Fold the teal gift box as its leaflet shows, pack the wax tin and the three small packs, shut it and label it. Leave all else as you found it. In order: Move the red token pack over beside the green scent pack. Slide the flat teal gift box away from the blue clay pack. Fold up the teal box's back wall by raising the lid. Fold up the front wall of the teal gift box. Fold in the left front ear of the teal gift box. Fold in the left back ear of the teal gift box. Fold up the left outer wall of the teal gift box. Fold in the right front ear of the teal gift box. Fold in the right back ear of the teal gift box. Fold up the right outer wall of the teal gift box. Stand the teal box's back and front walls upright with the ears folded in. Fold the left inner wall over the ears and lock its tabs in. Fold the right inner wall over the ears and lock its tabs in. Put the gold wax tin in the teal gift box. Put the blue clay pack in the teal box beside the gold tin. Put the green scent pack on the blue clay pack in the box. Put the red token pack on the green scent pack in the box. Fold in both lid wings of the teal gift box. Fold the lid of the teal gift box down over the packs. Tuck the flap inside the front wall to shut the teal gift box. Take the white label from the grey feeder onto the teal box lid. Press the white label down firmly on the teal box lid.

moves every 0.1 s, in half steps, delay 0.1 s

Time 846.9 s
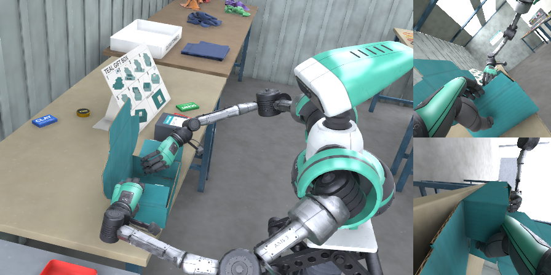C531 R474717549421561495507501400000t516539625i521553626m505551623r488548621l473549609e581668612 L472705490500578562487562422053t515488625i521419626m504420625r487420622l473417610e541683410

L507508517471492519500t500496500i500499500r500505500l500503500
L505510513470494521500t500493499i500503500m500502500r500505500l500506500
R502510496 L501512512470496521500t501492499
L498512508471498524500
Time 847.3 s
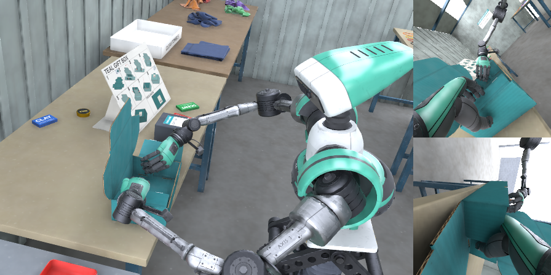C531 R474717549421561495507501400000t516539625i522552626m505551623r489548620l473549609e581668612 L473707492484590541485539409049t515486625i521423626m504422625r487427622l473423610e542678404

L497512507471500524500
L496514505471500524500
L494516504473500525500t499495500
Rr500497498l501499499 L495514502474502527500t498493499i500504499m500502499
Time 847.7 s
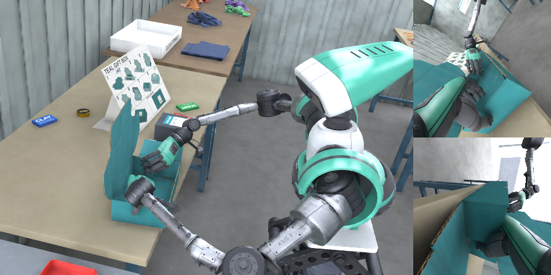C531 R474717549421561495507501400000t516539625i522552626m505551623r489548620l473549609e581669612 L472709492468592522481517403045t517484624i521424626m504425625r488428622l473425610e541675403

L493514501474502527500i500505499r500503500l500503500e493482497
L492512498476504526500m500503500l500504500
R502508496498498504500 L491512496476506526500t498493500i500505500
L491514496478506527500t498492499m500502500
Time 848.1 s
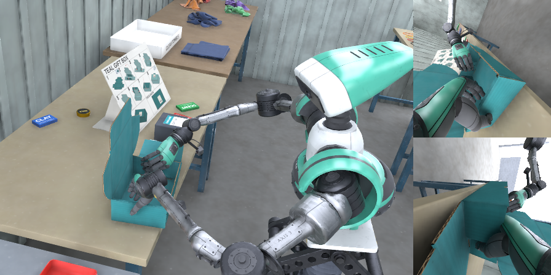C531 R474717549421561495506501400000t516539625i522552626m505551623r488548620l474549608e581669612 L471711492452587508478497403039t516481624i521427625m504427625r488430622l473428610e540672402

L492514494480506528500t498491499i500506500m500503500r500502500l499502500
L492512494480508528500t499491499i500507499m500504500r500503500l499503500
L491512491483510527500t499491499i500508499m500504500r500503500
L489512490484510528500t500490498i500508498m500504499r500503500l500503500
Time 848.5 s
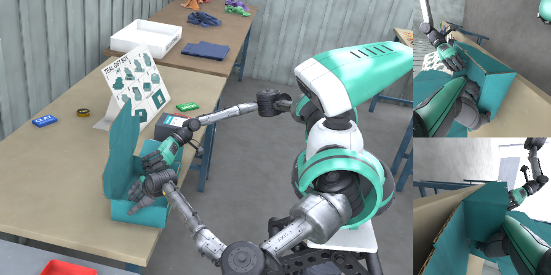C531 R474717549421561495506500400000t516539625i522552626m505551623r488548620l474549609e581669612 L470712491438578500476480405031t516476624i521430625m504430625r488432622l472430610e540671402

L489512490487510527500t500489497i500509498m500504499r500503500l500503500
L489510490489510523500t500489497i500509498m500504499r500503500l500503500
L489512490492506516500
L491512491t499488497i500511498m500502500
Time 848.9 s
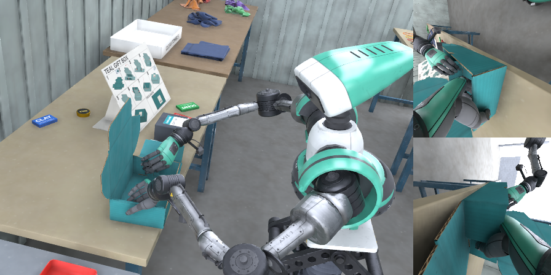C531 R474717549421561496506500400000t516539625i522552626m505551623r488548620l474549608e581668612 L469713490423564499473467409024t517472623i521432625m504435624r488436622l472434610e542672399

L491512491496500503500t499487497i500512498
L491514491t499486496m500501500
Lt499485496i500513497
Lt499484495m500501500
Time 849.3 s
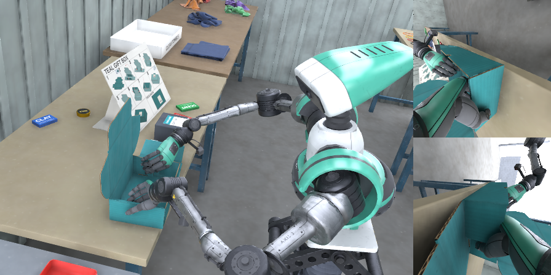C531 R474717549421561496506501400000t516539625i522552626m505551623r488548620l474549608e581668612 L469713490422562500473466410023t516472623i520432625m504437624r488437622l472435610e542672399

Lt499482495i500514497
hold
Lt500480494i500515496m500501499
L489512490
Lt500479492i501516495m500502499
L489510490
L491508491t500477492i501518495
hold
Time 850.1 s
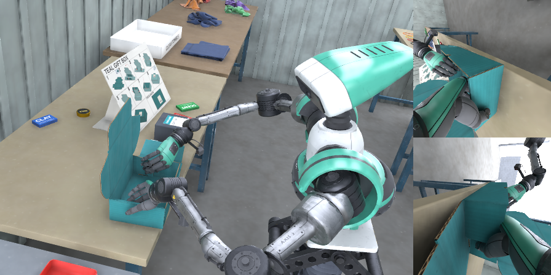C531 R474717549421561496506501400000t516539625i522552626m505551623r488548620l474549608e581668612 L469713489422562500473466410020t517470623i521431625m504440623r488437622l472435610e542672399

Ri497478489r500498499l500501500 L490508493t499477491i500520494m500501500
L492506494t499476491
Lt499475490i500521493
L492506494
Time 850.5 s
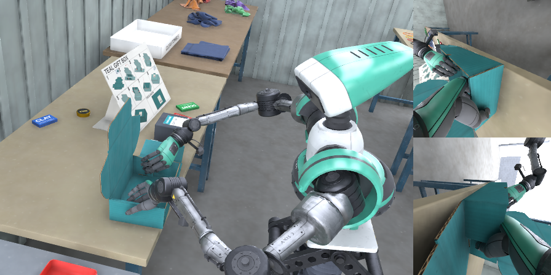C531 R474717549421561496506501400000t516539625i521552626m505551623r488549620l474549609e581668612 L468713489422562500473466410019t517470623i521431625m504440623r488437622l472435610e542672399

hold
hold
hold
hold
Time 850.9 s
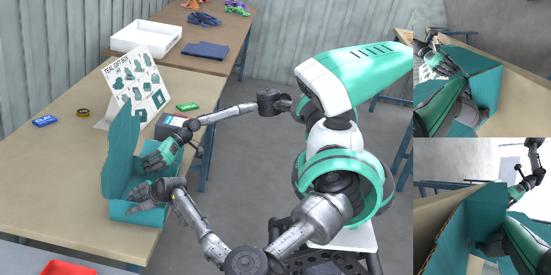C531 R474717549421561496506500400000t516539625i521552626m505551623r488549620l474550609e581668612 L468713489422562500473466410018t517469623i521432625m504441623r488437622l472435610e542672399

L494504495
hold
L493504497
L493502497
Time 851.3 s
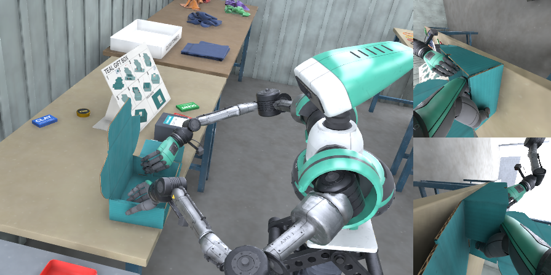C531 R474717549421561496506500400000t516539625i521552626m505551623r488549620l474550609e581668612 L468713489422563499473466410018t517469623i521432624m504441623r488437622l472435610e542672399

Lt499473489i499524493m500504499r500503500l500503500
Rt502535483i498479490m500494497l499500500 Lr500504500l500504500
hold
Lt499472489i499523493m500504500r500503500l500503500
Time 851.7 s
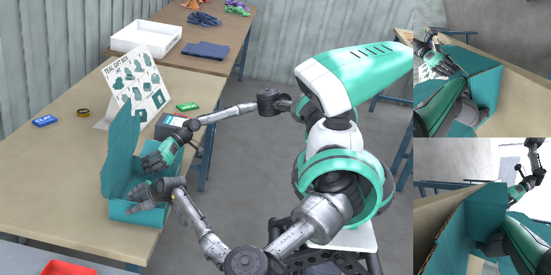C531 R474717549421561496506500400000t516539625i521552626m504551623r488549620l473550608e581668612 L468713489422563499473466410014t516468623i522435625m504443622r488440622l472438610e542672399

hold
Lt501473489m500503499r500503500l500503500
L496500503t502474489i497518493m500504499r500503500l500504500
Lt501476490i497516494m500503499r500503500
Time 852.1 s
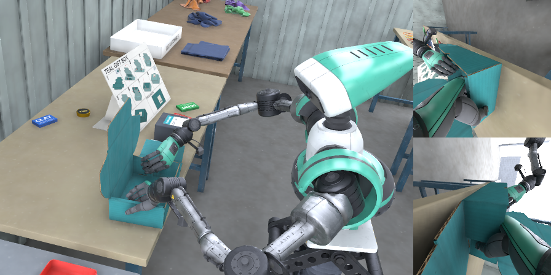C531 R474717549421562496506500400000t515539625i521552626m504550623r488548620l473550609e581668612 L468713488422562498474465410006t515464622i523441624m504446622r488443622l472441610e542672399

L496504503t501480493i498515495m500502500
L496510503t501483494i500514495m500501500
L497512501t501485495i500512496
L497516501t501485495i500511496m500499500
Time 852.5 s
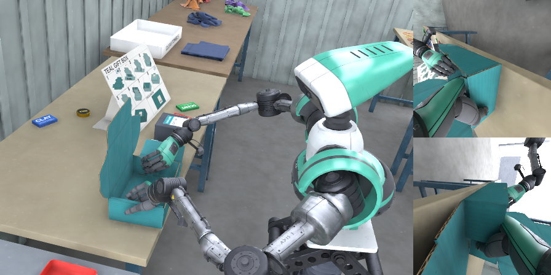C531 R474717549421562496506501400000t515539625i521552626m504550623r488548620l473550609e581668612 L468713488422562499474465410006t514465623i520442624m504447623r488445622l472444610e542672399

L497518501t501485495i500510497
L496520500t502486495i500509497
Li500507498m500499501
Rt501535482m501494496r500499499 L496518498t503485496
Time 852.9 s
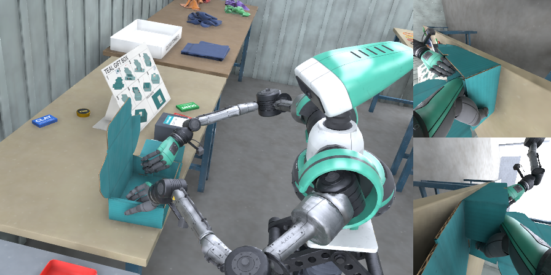C531 R474717549421562496506501400000t515539625i521552626m504550623r488548620l473550609e581668612 L468714489421562499474465410008t513467624i521444624m504446623r488445622l472444610e543672399

hold
Li500505498
R502508496498496504500t500527488i499484493m500496497r500499500 Lt503481493i500507497m500501499
R503506495t500509497i500494498m500498499 Lt505470487i500512495m500504498
R503502495t500499500i500501500m499500500r500501500 Lt505468486i499513495
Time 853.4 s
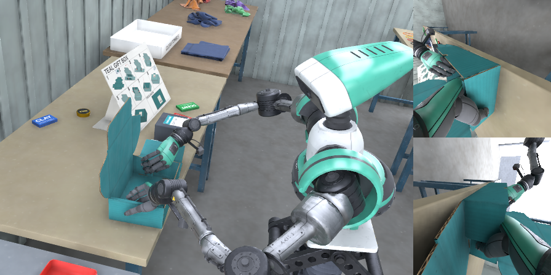C531 R474717549421562496506500400000t515538625i521553626m505551623r488549620l473550609e581668612 L468715489421561499474465410007t514467624i521444624m504446623r488445622l472444610e543673399

R504500495t500499500i500501500m500501500l500502500 Lt505468486i499515494m501505499r500502500l500501500
R504498497t500499500i500502500m500502500r500503500l500503500 Li499516494l500502500
R503494499499498502500t500499500i500502500m500503500r500503500l500504500
R503488499499498497500t500496499i499507500m500506501r500507501l500506500 L496514498m500503498
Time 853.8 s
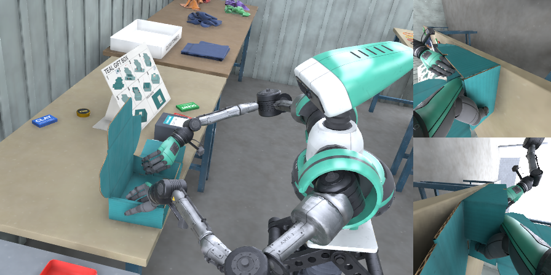C531 R475716549421562494507500400004t515535626i521555626m505553623r488551620l473552608e582668612 L468714489421561499474465410005t514466624i520444624m505448623r488447622l472445610e543673399

R507474499499500488500t499491498i500514500m500513501r500512501l499514501
R511460501500502476500t500487499i500515500m500517502r500516501l499518501 L496512498
R512450503502504468500t500485499i501516499m500520501r500518501l500518501e482452505
R513448504502506463500t500488500i500511499m500515501l500514500 L496510498
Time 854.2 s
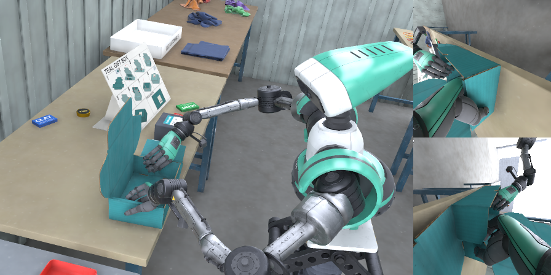C531 R478709549431572495506499400033t515523624i521571626m504571625r488568621l472571610e580663613 L468714489421562499474465410005t514466624i520444624m504448622r488447622l472446610e543672399

R513446504501506461500m500507500r500510500l500510500
R513448504502504459500i500503500 L495508496
R509450509500504462500 L492508485
R507456512500506467500 L489508472499502497500
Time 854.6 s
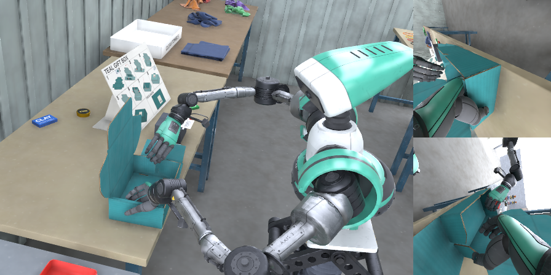C531 R481700550450587498503499400047t515516624i521577625m504578625r488577621l472580610e576657612 L468714489422562499474465410005t514465624i520443625m504448623r488447622l472446610e543672399

R506462520499508471500 L482508454t505470486i500517492m500505497
R504464524500506473500 L479508441498504499500
R502466528500506476500 L477508433496506498500
R500468527500506476500 L477508433
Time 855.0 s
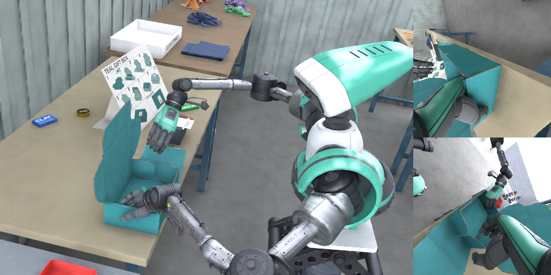C531 R483692555470595500497499400047t515516624i521578625m504578625r488578621l472580610e572651610 L465714479422562502471465411005t515464624i521443625m504448622r488447622l472446610e546670394

R500470527500508478500 L477510436498504499500
R501474525500506478500e485480489 L479510441498504499500
R499482515500504487500e488482492 L487514458
R498492508501502494500 L492516476
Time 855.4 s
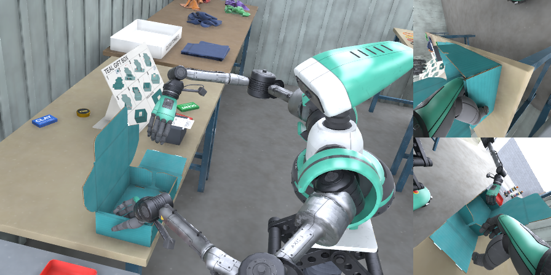C531 R484686560484599500493499400047t515516624i521578625m504578625r488578621l472580610e569648608 L461714469422562504468465412005t515464624i521443624m504448622r488447622l472446610e549667390

hold
L496516489
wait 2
Lt506471486i499517493m501506497
hold
R497500496 L497516492
hold
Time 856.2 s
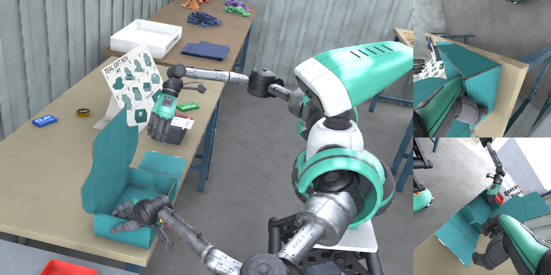C531 R484686560484599501493499400047t515516624i521578625m504578625r488578621l472580610e569648608 L461714469421562504468465412005t514464623i519443624m505447623r488447622l472446610e549668390

hold
R498500499
hold
R500504504496502498500t500498500i500503500m500503500r500503500l501502500 Lt507471487m500507496
R510528536487506494500t500493500i500508500m500508500r500508500l501505500
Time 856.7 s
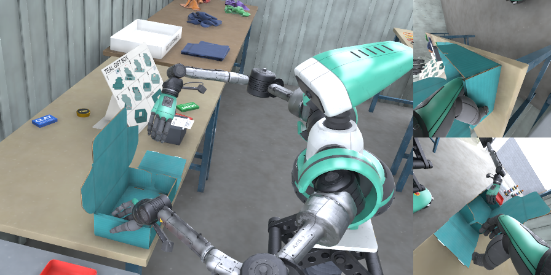C531 R484686560484599500493499400047t515516624i521578625m504578625r488578621l472580610e569647608 L461714469421562504468465412005t514464623i519443624m505447623r488447622l472446610e549668390

R520554569478510490500t500493500
R527572591475514488500l500503500
R527572588473514487500l500503500
R523574573477512487500
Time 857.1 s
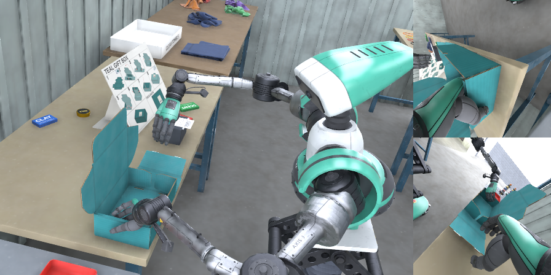C531 R489697573490599487485485402061t515509624i521585625m504585625r488585621l473586610e575653612 L461714469421562504468465412005t514464623i519443624m504447622r488447622l472446610e549668390

R518576555483508490500e512526503
R509578528492506494500l500501499e502522496
R500576504l500500499e497524492
R492556479503500499500
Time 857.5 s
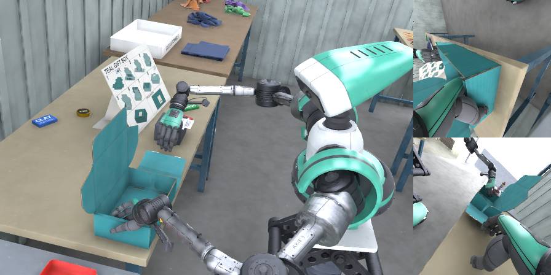C531 R493712583495597477478476405062t515508624i521585625m504586625r488586621l473587610e578659613 L461714469421562504468465412005t514464623i519443624m504447622r488447622l472446610e549668390

R492532465500500500500l499500500
R489504464492500503500l499500500 Lm500508496
R490492464480500504500 L498514495499500497500
R489484459471498506500m499504501l500501500 Li501515494m500506496
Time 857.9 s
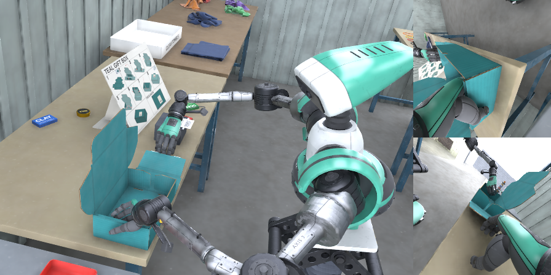C531 R491717578494596473478472406060t515508624i521585625m505582625r488585621l473583611e577663611 L461714468421562503469465412004t515466624i519444624m504449622r488447622l472446610e549667390

R489478453465498508500m499505501r500502500l500501500
R488466452465500508500m499503500r500501500 L500514500
R487460445468500507500m500502500l500502499
R483456439473500505500m500501500e495524487 Lt506469486i500514495m501504498
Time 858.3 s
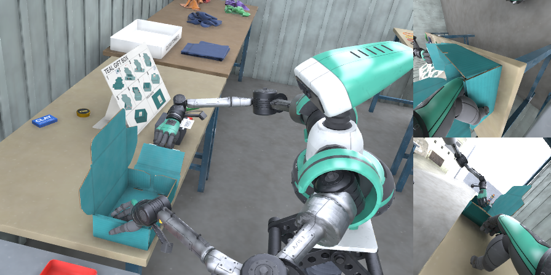C531 R489710566489585449481448417063t515508624i521585625m504587625r488586621l473584611e576668609 L461714468421562504469465412004t515466624i521444624m504449621r488447622l472446610e549667389

R483458434478500505500l500501499e494530484
R483466430478500505500m500499500l499505498e493540477
R482476427472500507500e490544471
R483486425471500506500e488552461 Lm500505497
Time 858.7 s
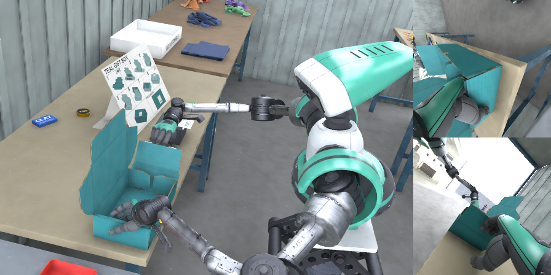C531 R486703553486577438482436425062t515508624i521585625m504586626r488586621l474583611e575673606 L461714468421561504469465412004t516466624i522444625m504449621r488447622l472446610e549667390

R481494424471500506500m501500500e488556452
R480500422478500505500e485552448
R480506422487500505500l499500500e481536456
R481514424497500501500e481518466
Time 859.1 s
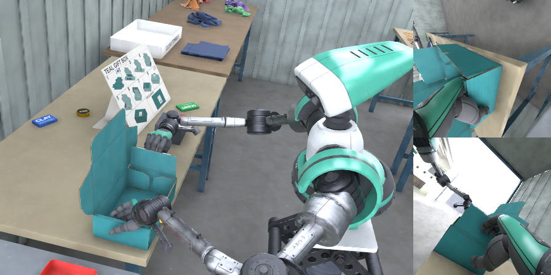C531 R482701535483563424486423438061t515508624i521584625m505585626r488586621l474584611e571685595 L461714468421561504469465412004t516466624i522444625m504450621r488447622l472446610e549667390

R482518431505500498500
R489512455m499502500l499506498
R494508480504500500500m499503500
Rm499503500
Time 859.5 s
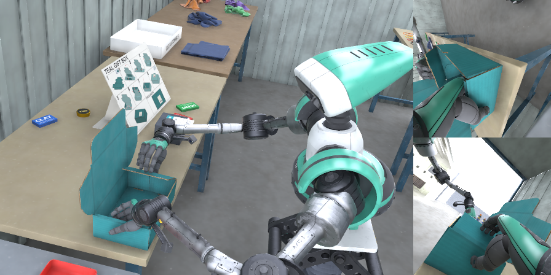C531 R480703526484565426485424437062t515508624i521585625m504585625r488586621l473583611e569686591 L461714468421562504469465412004t516466624i522444625m504450621r488447622l472446610e549668390

Rm500502501
R498504499503502499500t500504500i500497500m500498501r500497500
R496506494515504501500t500506500i500495500m500496501r500495500l499501499
R493508488528504502500m500495500r500495500l499501499
